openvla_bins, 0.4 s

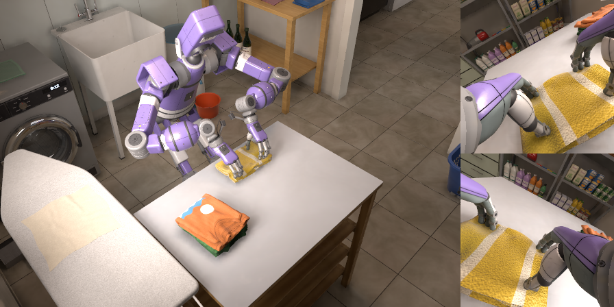R 13 63 1802, 15 66 74, 66 49 -57, 72, tips 16 4 125, 21 91 126, 4 91 125, -13 88 121. L 110 -7 1874, -8 81 58, -66 -48 57, 71, tips 15 -5 125, 21 -88 126, 4 -93 125, -12 -90 121. Base. Camera 2102, -3 -74 -67

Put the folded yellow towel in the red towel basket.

118 121 136 128 128 128 191 128 128 128 128 128 128 128 127 128 128 127 128 119 122 135 128 128 128 180 128 131 128 128 128 128 128 128 128 128 130 128 128 128 128
